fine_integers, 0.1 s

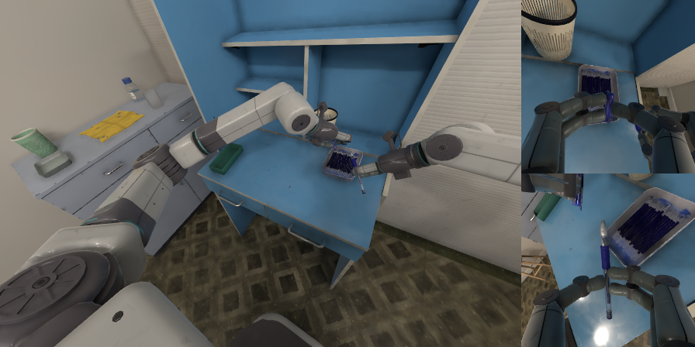R 664 48 84, 5 67 -74, 76 -51 -41, 2, tips 0 -11 129, 12 8 130, -12 8 130. L 718 133 136, 59 -35 -73, -11 -93 36, 4, tips 0 12 127, 12 -10 131, -12 -10 131. Camera 224 49 537, 51 45 -74, 52 -84 -15
66356,4752,8383,-22428,-10041,-4491,167,0,-1093,12920,1151,788,13029,-1151,781,13021,71845,13349,13593,26091,242,8931,408,0,1153,12737,1152,-952,13079,-1152,-978,13078

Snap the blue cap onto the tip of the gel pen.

66379,5334,8322,-22419,-10042,-4495,0,0,408,11820,1151,-520,12192,-1152,-631,12087,73775,13097,14489,25049,2811,9601,0,0,-45,12143,1151,528,11982,-1151,611,11971
